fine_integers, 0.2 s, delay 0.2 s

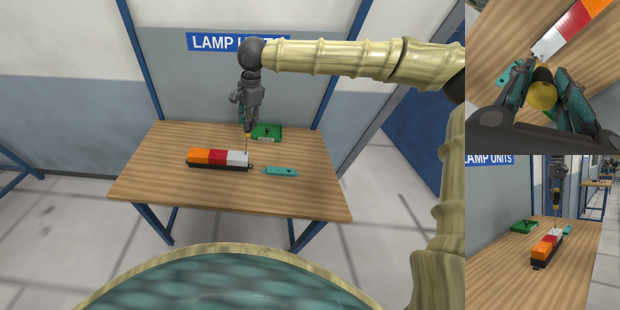R 674 8 256, 0 0 -100, 86 51 0, 32. Camera 129 8 655, 68 7 -73, 10 -99 0
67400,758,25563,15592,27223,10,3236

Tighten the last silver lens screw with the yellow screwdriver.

67280,678,26271,8491,30274,-67,2345
